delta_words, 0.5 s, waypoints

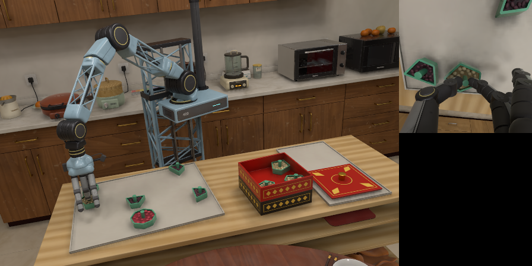R -524 724 1163, 2 100 -5, 35 -6 -94, 8, tips 0 -17 175, 30 107 171, 0 14 178, -30 107 171. Base. Camera 782, -3 39 92, 100 9 0

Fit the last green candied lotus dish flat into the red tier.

R right 30 up 90 close 8t500507497i500493504m500487495r500493504 B500500500
